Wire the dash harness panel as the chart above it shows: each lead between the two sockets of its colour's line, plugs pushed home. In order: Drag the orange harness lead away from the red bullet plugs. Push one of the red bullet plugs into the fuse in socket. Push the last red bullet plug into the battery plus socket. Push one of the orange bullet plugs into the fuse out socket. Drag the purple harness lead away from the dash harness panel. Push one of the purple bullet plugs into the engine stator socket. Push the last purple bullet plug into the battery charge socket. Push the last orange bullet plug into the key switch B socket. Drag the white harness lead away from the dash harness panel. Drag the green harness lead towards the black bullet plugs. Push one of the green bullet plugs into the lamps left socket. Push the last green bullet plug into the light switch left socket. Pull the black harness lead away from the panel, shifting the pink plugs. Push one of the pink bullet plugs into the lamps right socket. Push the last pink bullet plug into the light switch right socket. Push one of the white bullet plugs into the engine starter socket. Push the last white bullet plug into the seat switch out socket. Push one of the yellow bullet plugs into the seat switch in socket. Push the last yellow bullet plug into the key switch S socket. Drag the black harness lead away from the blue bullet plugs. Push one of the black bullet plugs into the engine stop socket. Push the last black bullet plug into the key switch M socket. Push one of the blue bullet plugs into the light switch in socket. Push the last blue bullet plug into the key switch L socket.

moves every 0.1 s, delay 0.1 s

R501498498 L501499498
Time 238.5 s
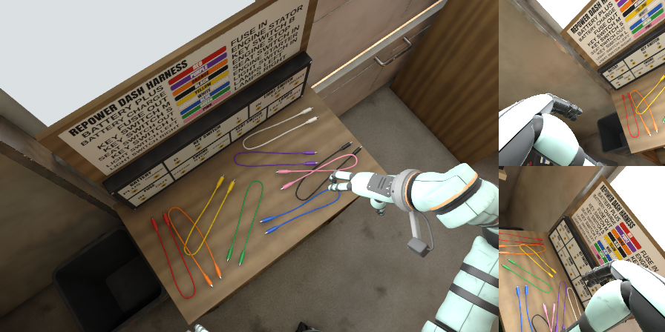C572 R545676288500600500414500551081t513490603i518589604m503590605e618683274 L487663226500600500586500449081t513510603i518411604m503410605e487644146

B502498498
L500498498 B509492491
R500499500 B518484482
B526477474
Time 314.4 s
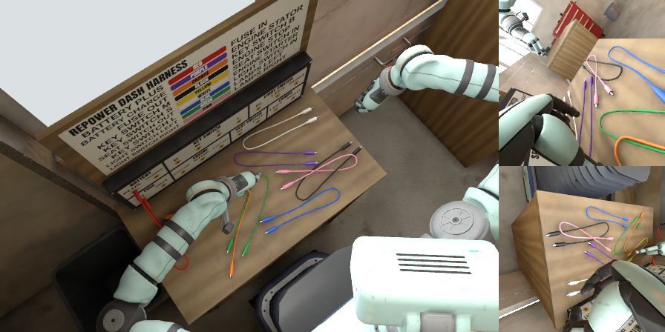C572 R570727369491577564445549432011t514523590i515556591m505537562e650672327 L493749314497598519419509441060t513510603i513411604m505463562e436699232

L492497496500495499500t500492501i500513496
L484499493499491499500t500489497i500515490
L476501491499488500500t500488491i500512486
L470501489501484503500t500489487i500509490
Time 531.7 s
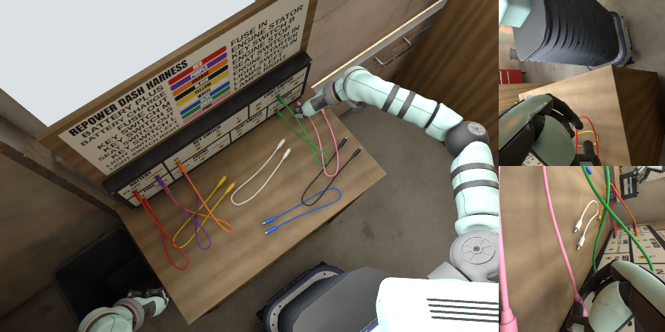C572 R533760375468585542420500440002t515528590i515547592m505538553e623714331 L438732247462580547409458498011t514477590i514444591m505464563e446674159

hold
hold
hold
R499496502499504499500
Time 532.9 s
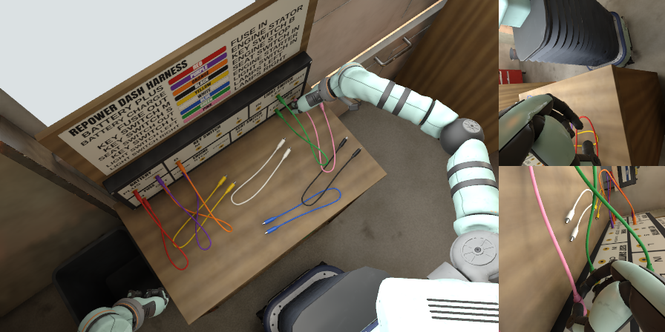C572 R531759378474587543415501447001t514528590i517547592m505538553e620712332 L438732247462580547409458498011t514477590i514444591m505464563e446674159

R500499501t502511495i501489494
Rt502513493i500488492
Rt502515492i498488491
Rt503516491i503485489
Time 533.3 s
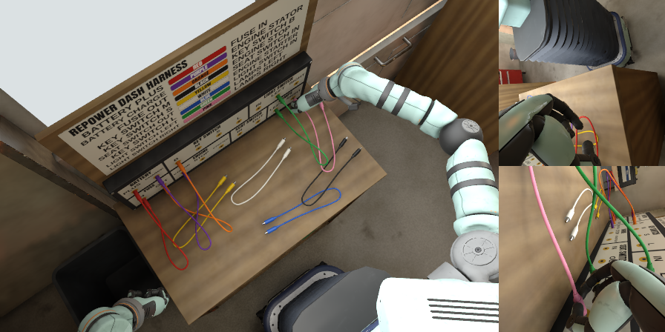C572 R531759378474587543415500447001t514528590i516547592m505538553e619712332 L438732247462580547409458498011t514477590i514444591m505464563e446674159

Rt503517491i504484488
hold
R500499503
R500499504
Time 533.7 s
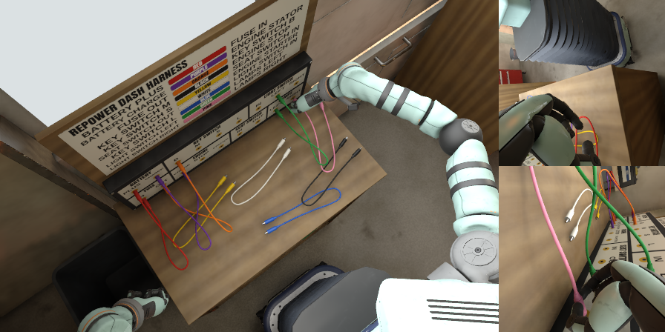C572 R530759378474587543416501446001t515529590i515547592m505538553e619712332 L438732247462580547409458498011t514477590i514444591m505464563e446674159

R500499504
R499499505
R499499506500500501500
R499499507
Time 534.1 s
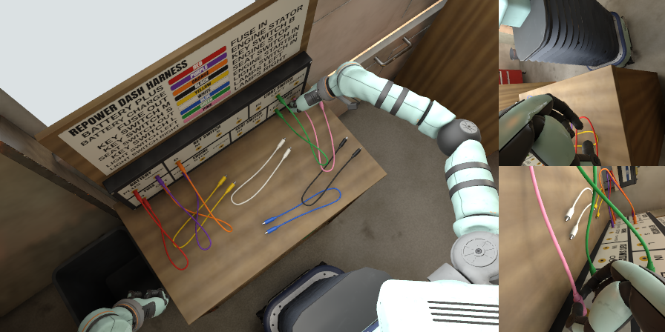C572 R530759378474587542416501446002t515528590i515547592m505538553e618713332 L438732247462580547409458498011t514477590i514444591m505464563e446674159

R499498507
R499498507
R499498507
R499498506t499515492i504482487
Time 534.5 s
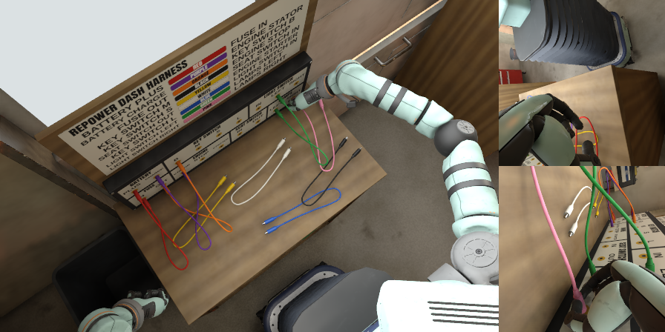C572 R529759380473586542416500446000t518530590i515548592m505538553e617713332 L438732247462580547409458498011t514477590i514444591m505464563e446674159

hold
hold
hold
hold
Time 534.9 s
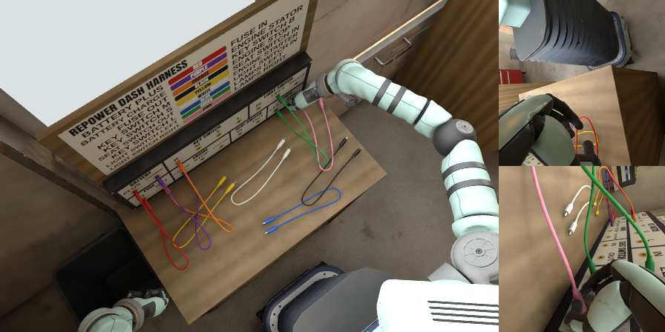C572 R529759380473586542416500446000t518530590i516548592m505538553e616713332 L438732247462580547409458498011t514477590i514444591m505464563e446674159

R502498502t499508496i502490494
R503499501t500501500i500499500
R502499500t500499500i499501500
R502498499t500498500i498502500
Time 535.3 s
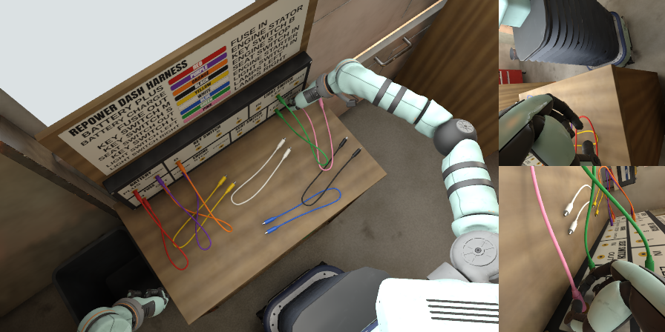C572 R529759381473586542416500446001t518530590i517549593m505538553e616713332 L438732248462580547409458498011t514477590i514444591m505464563e446674159

R504495497t500497500i499502499
R506491493t500497500i499502499
R510484488500501500500t499495501i499507499m500499503e516488501
R515479486501503500500t498496501i499505500m500499506e523483500
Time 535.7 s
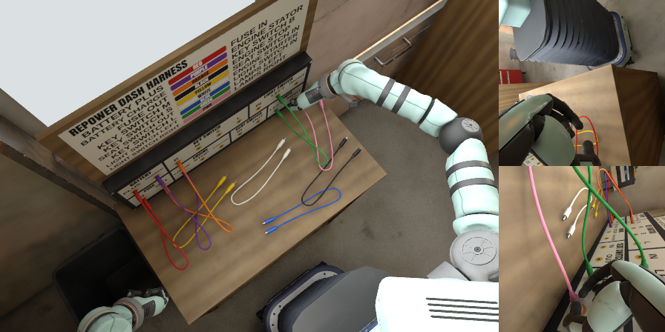C572 R531757379473586543415500447005t518527590i515552592m505537553e619712332 L438732248462580547409458498011t514477590i514444591m505464563e446674159

R524483493502511502500i499503500m500498506
R531492503503519504500t498499500m500500505
R532499511505521504500m500500504
R529504514506519502500m500501503
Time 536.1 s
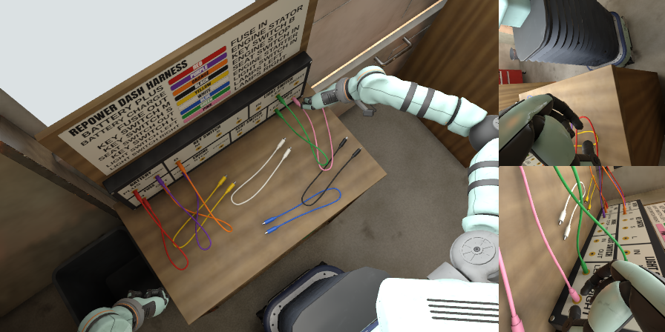C572 R542751378480583551406499465010t515524590i514556592m505536560e633704330 L438732247462580547409458498011t514477590i514444591m505464563e446674159

R520512510505512500500
R510519504503506500500
R504518501502503500500
R502512500
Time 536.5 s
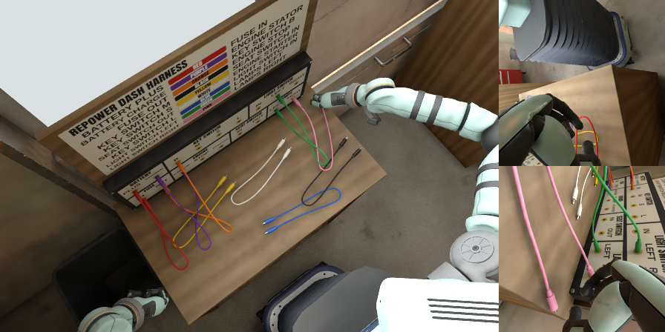C572 R550758382488580559402500481010t515523590i514556592m505537562e639704328 L438732247462580547409458498011t514477590i514444591m505464563e446674159

R501506499
hold
hold
hold
R500502499499500501500
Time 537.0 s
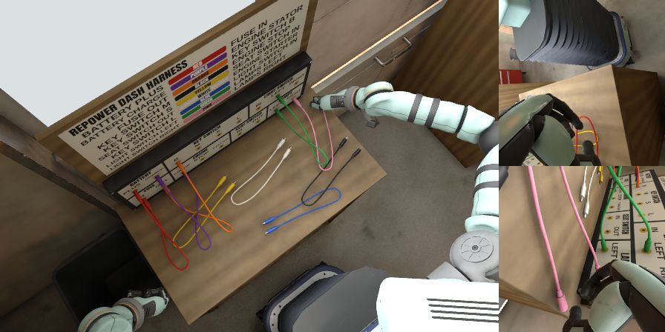C572 R550761382489580559402500481010t515523590i514556592m505537562e639706328 L438732247462580547409458498011t514477590i514444591m505464563e446674159

R500506499499500503500
R500510500
R500511500500499501500
R500509499
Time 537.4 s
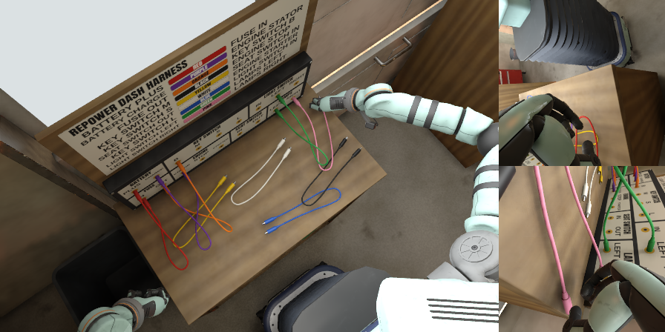C572 R550763382487580559402497481010t515523590i514556592m505537562e639708327 L438732247462580547409458498011t514477590i514444591m505464563e446674159

R500506498
R501503499
R501502499
hold
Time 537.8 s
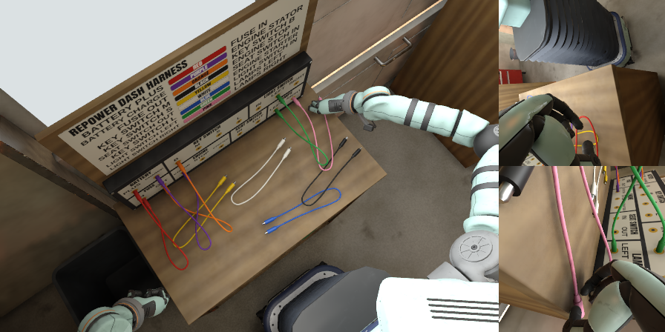C572 R549767382486580558402497480010t515523590i514556592m505537562e638710327 L438732248462580547409458498011t514477590i514444591m505464563e446674159

hold
hold
Rt501504501i501494500
R500499499500500502500
R500500499499500503500
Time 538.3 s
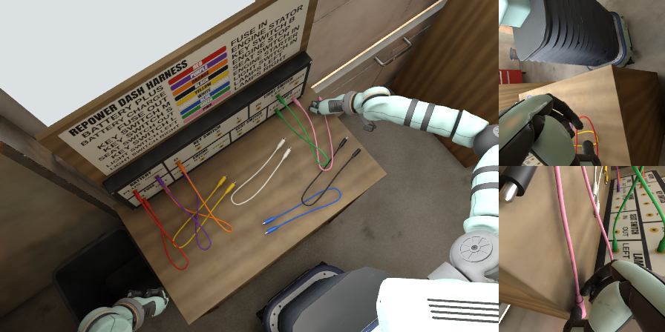C572 R549768382486580558402497480008t514525590i515554592m505537562e638710327 L438732247462580547409458498011t514477590i514444591m505464563e446674159

R501500500t500503500i500494500
R501500500500500502500i500494500
R500500500500500502500i501494500
Rt500498500i500498499
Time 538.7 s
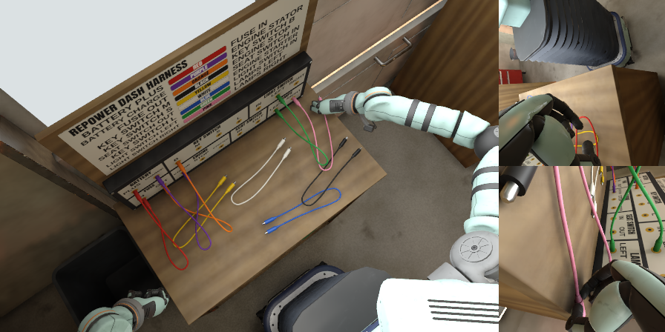C572 R549768382483580558402493480002t514528591i515548593m505537562e638711327 L438732247462580547409458498011t514477590i514444591m505464563e446674159

R501501500500500501500t501501498i501497497m500500499
Rt501505497i501495496m500500497
hold
Rt501507498i501493497m500500497
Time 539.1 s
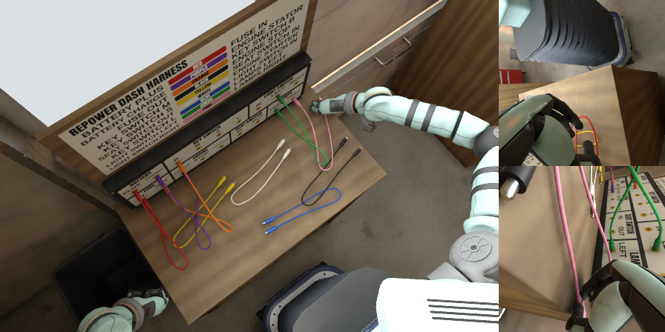C572 R549768382482580558402492481002t514527589i516547591m505537560e638711327 L438732247462580547409458498011t514477590i514444591m505464563e446674159

Rm500500497
R501499499t502508497i502492496
R501495499t503514493i503487492m500500497
R501489499t503516491i503484489
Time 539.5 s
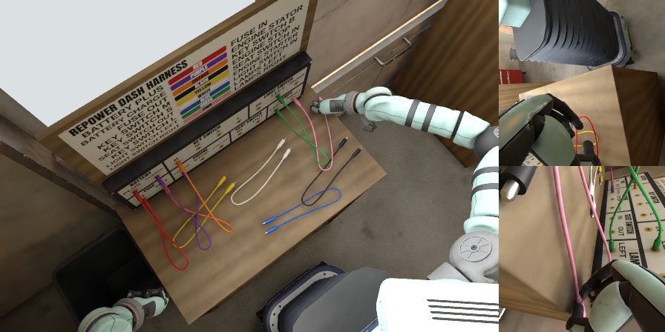C572 R549768382482580557402492481002t514528590i516547592m506537557e639711327 L438732247462580547409458498011t514477590i514444591m505464563e446674159

R500477499t502516492i502485490m500500498
R499466497500498500500t502511495i502489494m500500498
R496458492499494499500t501508497i501492496m500500498
R493456487498490497500t502509496i502491495m500501498
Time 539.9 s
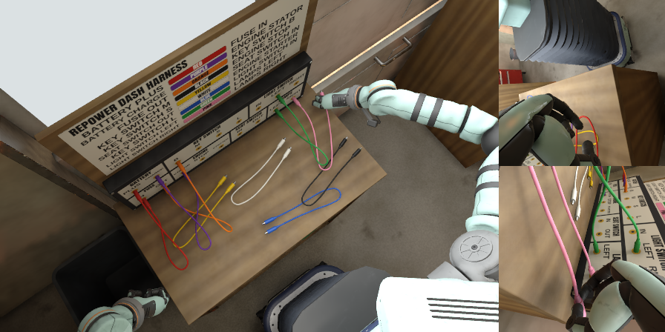C572 R549757381481580557403492478002t514528590i515547592m506537554e640706327 L438732248462580547409458498011t514477590i514444591m505464563e446674159

R488465481497484496500t502511495i502489494
R483476476497479495500t502513494i502488492
R481479477497478494500t502514493i500487491
R480479483498480495500t503515491i502485489
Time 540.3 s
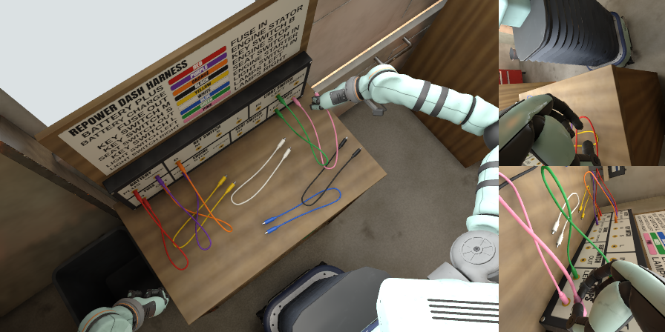C572 R543743373473583548411498455001t514528590i516546593m506538553e639700329 L438732247462580547409458498011t514477590i514444591m505464563e446674159

R481485498499487497500t504517490i504483488
R483492511t503516491i503485489
R488497512499499500500t503517490i504484488
R494498508t502517490
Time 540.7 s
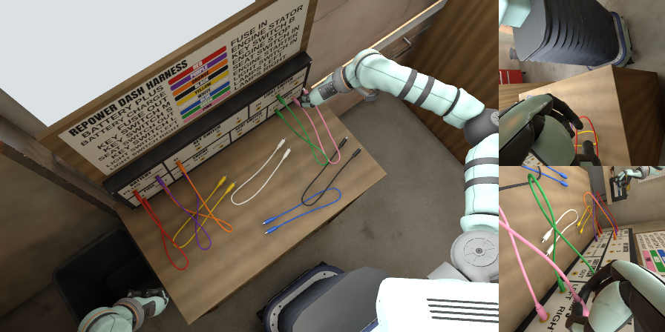C572 R534739373469585542419500441001t515528590i516546592m506538553e628701332 L438732247462580547409458498011t514477590i514444591m505464563e446674159

R498498504t502515491i503486489
R500498501501500500500t501511494i502489493m500500499
Rt501508496i502492495
hold
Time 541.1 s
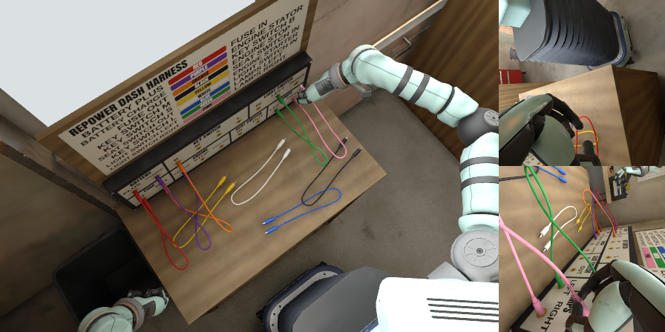C572 R533739375469585542419500441001t515528590i516546592m506538552e625701333 L438732247462580547409458498011t514477590i514444591m505464563e446674159

hold
Rm500500501
hold
hold
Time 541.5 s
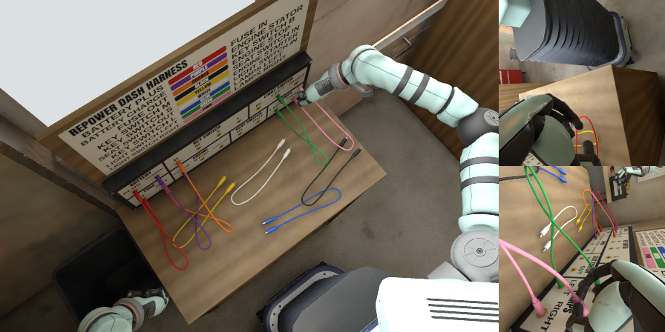C572 R533739375469585542419500441001t514528590i518546592m506538552e625701333 L438732247462580547409458498011t514477590i514444591m505464563e446674159

hold
hold
hold
hold
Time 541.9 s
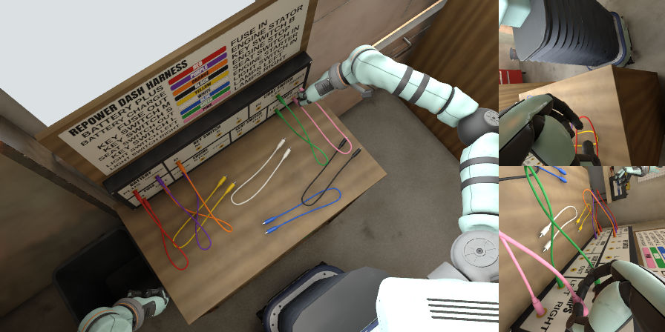C572 R533739375469585542419500441001t514528590i518546592m506538553e625701333 L438732247462580547409458498011t514477590i514444591m505464563e446674159

hold
hold
hold
Rt503508497i499492494
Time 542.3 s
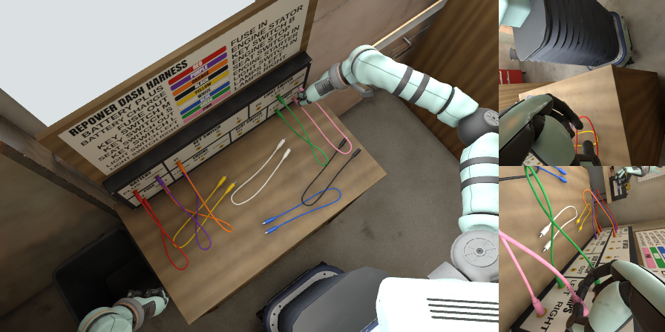C572 R533739375469585542419500441001t514528590i518546592m506538553e625701333 L438732247462580547409458498011t514477590i514444591m505464563e446674159

hold
hold
hold
hold
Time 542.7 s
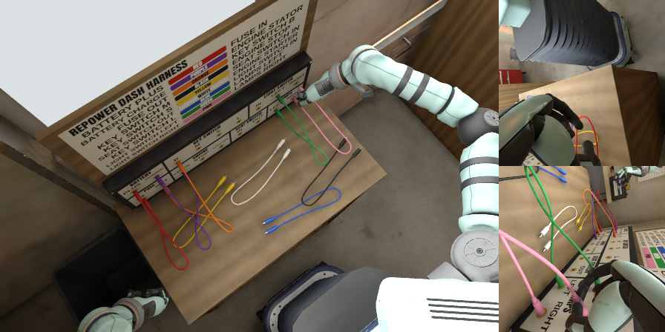C572 R533739375469585542419500441001t515528590i519546592m506538553e625701333 L438732247462580547409458498011t514477590i514444591m505464563e446674159

hold
R500498500498503499500
R498497500496506497500e493492502
R497496501496508497500
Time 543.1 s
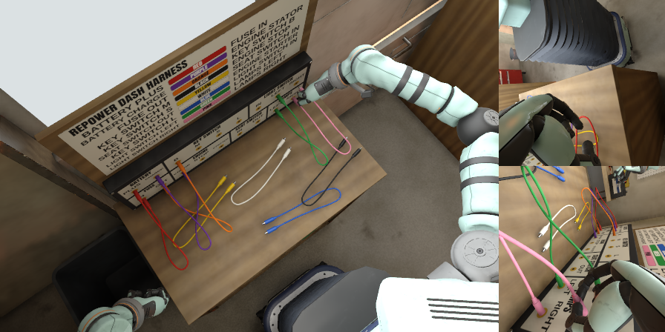C572 R533739375471586542418500442001t515528590i519546592m506538553e625701333 L438732247462580547409458498011t514477590i514444591m505464563e446674159

R498495502496508497500
R498497502
R498498502
R499498502
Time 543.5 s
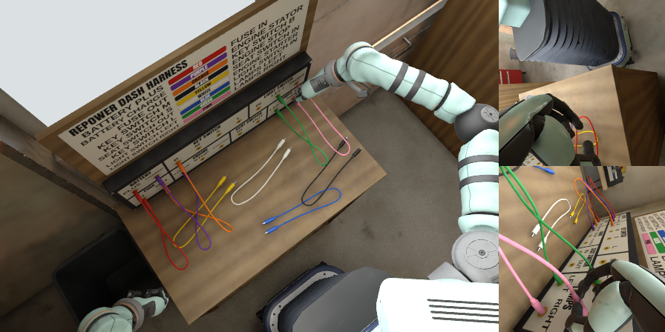C572 R532738376478589539413501451001t515528590i519546592m506538553e622698334 L438732247462580547409458498011t514477590i514444591m505464563e446674159

R499498502t503508496
R499498502
R499498502
Rt502509496i499490494
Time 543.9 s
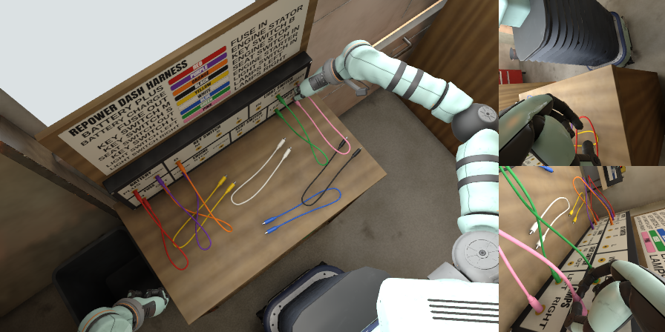C572 R531738377478589539413501450001t516528590i519546592m506538553e621698334 L438732247462580547409458498011t514477590i514444591m505464563e446674159

R500499501t502511495i499489492
Rt502512494i500487491
Rt503514493
Rt502516492i502485489
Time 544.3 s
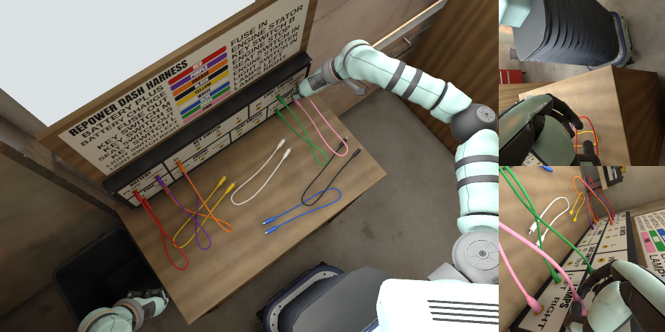C572 R530738377478589539413501450002t517528590i517546592m506538553e620698334 L438732247462580547409458498011t514477590i514444591m505464563e446674159

Rt503517490i503483488
R502499502500501500500
hold
Rt502517490
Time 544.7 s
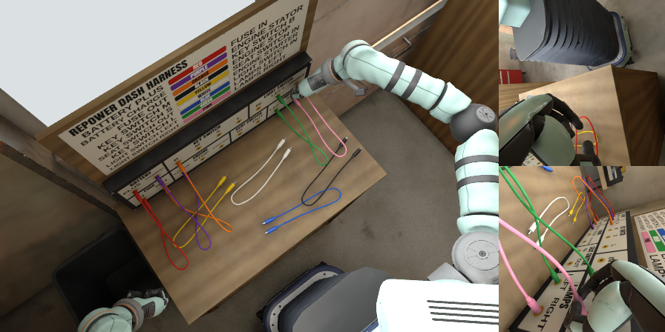C572 R530738377478589539413501450001t517528590i516547592m506538553e620698334 L438732247462580547409458498011t514477590i514444591m505464563e446674159

hold
hold
hold
hold
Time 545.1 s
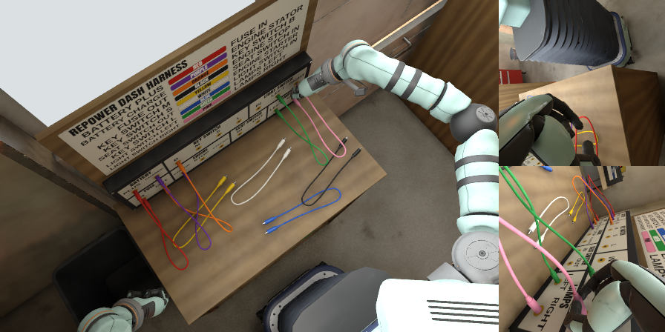C572 R530738377478589539413501451001t518529590i515547592m506538553e620698334 L438732247462580547409458498011t514477590i514444591m505464563e446674159

hold
hold
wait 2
Rt501516491
hold
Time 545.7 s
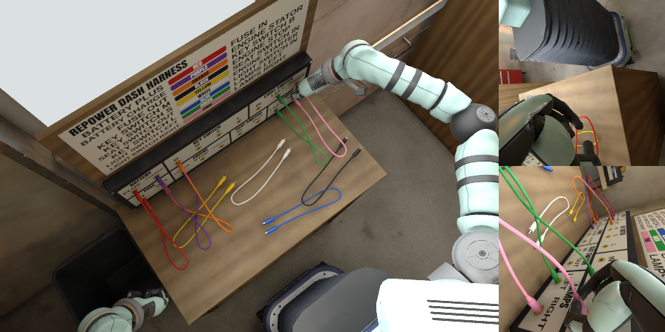C572 R530738377478589539413501451001t518529590i515547592m506538553e620698334 L438732247462580547409458498011t514477590i514444591m505464563e446674159

hold
R502499503
R501500504
R501500506
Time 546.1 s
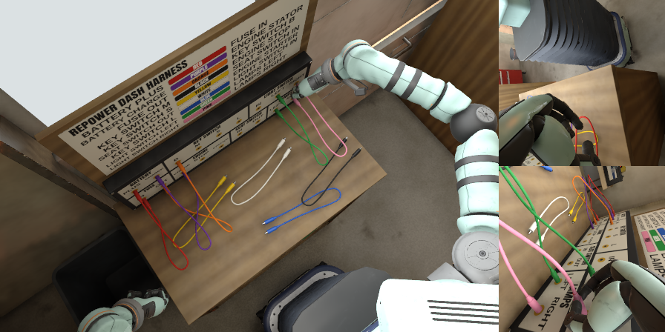C572 R530738377478589539413501451001t517529590i515547592m506538553e620698334 L438732247462580547409458498011t514477590i514444591m505464563e446674159

R501500507
R501500507
R501499508
R501499508t500516491i504483487
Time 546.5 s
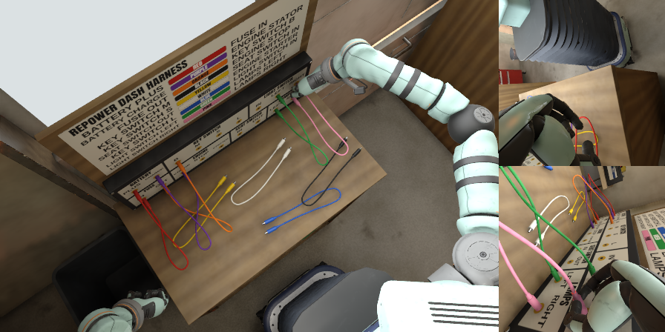C572 R530738378478589539413501450001t518529590i516547592m506538553e618699334 L438732247462580547409458498011t514477590i514444591m505464563e446674159

R500499508
R499499507
R500498507
hold
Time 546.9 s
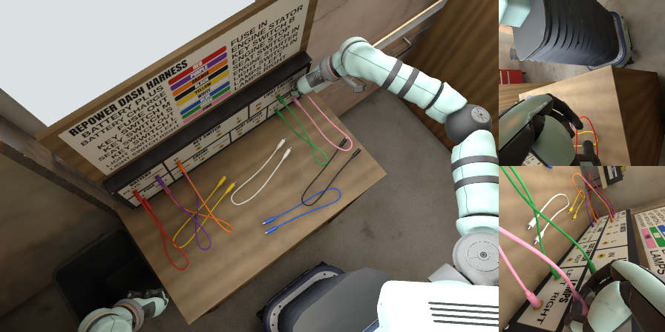C572 R529738380479589539413501450001t517529589i516547592m506538553e617699335 L438732247462580547409458498011t514477590i514444591m505464563e446674159

hold
hold
hold
R502499504t500508496i502490494
R504499501t499500500i500499500
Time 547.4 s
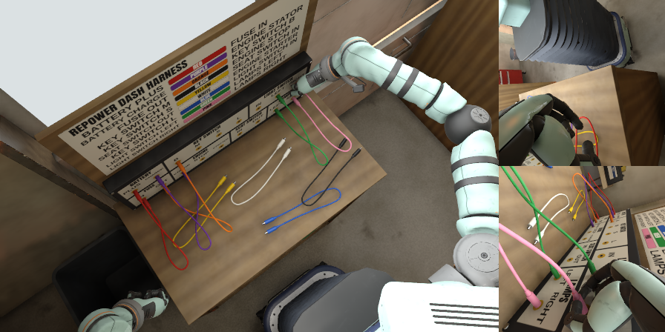C572 R529738380478589539413501450001t517529589i516547593m506538553e617699335 L438732247462580547409458498011t514477590i514444591m505464563e446674159

Rt500499500i500501500
R503498501t500498500
R504495498t500497500i500501499
R506490494t500497500i500502499
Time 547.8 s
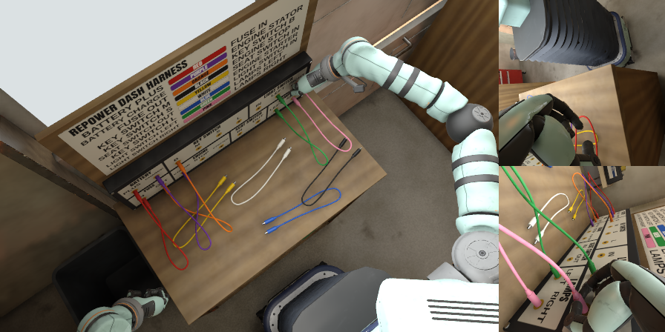C572 R530738380478589539413501451003t517528589i515549593m506538553e618699335 L437732248462580547409458498011t514477590i514444591m505464563e446674159

R508482488501502499500t499492502i499510499m500499503
R508476483503504498500t497487502i498515499m500500505
R505474482505509495500t497484503i498517499m500500505
R500476483507513493500t497485507i498517505m500500505
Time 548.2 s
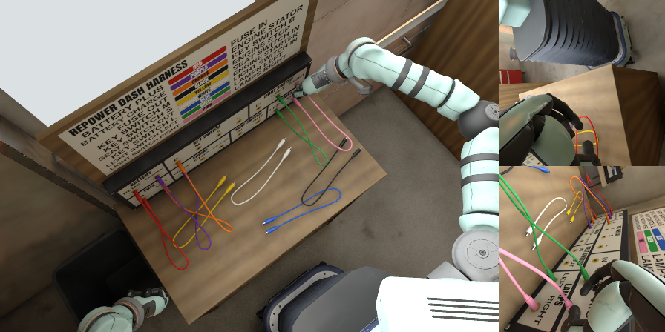C572 R533731376481589542411503454015t516521591i515558592m506537555e624694334 L438732248462580547409458498011t514477590i514444591m505464563e446674159

R494482485508515492500t499485511i499517512m500500504
R491488488507517492500t499485511i499513512m500499504
R488491488505519493500t501491507i500507507
R487493487504520493500t500497503
